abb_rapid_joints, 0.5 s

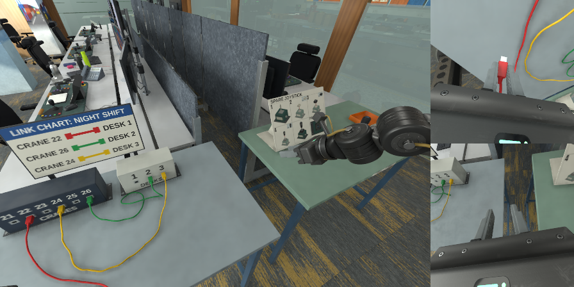R joints 101 66 -105 124 -39 -19 -70, 564 -293 1158, 64 37 -67, 50 -87 0, 33. L joints 26 96 -79 129 -20 -13 -5, 265 437 938, 26 -30 -92, 89 -29 35, 17. Torso joints 867. Base. Camera 135 -8 1573, 76 -7 -64, -10 -100 0
T_ROB_R: MoveAbsJ [100.9,66.0,-104.7,124.0,-39.2,-19.1,-70.0], vmax, fine, tool0;
T_ROB_R: g_MoveTo 32.9;
T_ROB_L: MoveAbsJ [25.7,96.3,-78.7,129.2,-20.1,-13.1,-5.3], vmax, fine, tool0;
T_ROB_L: g_MoveTo 16.9;
Set_torso [867.1];
Set_base [0.0,0.0,0.0];

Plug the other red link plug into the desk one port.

T_ROB_R: MoveAbsJ [100.9,66.0,-104.7,123.9,-39.2,-19.1,-70.0], vmax, fine, tool0;
T_ROB_L: MoveAbsJ [31.4,85.9,-70.5,127.7,-29.8,-21.3,-12.6], vmax, fine, tool0;
T_ROB_L: g_MoveTo 0.0;
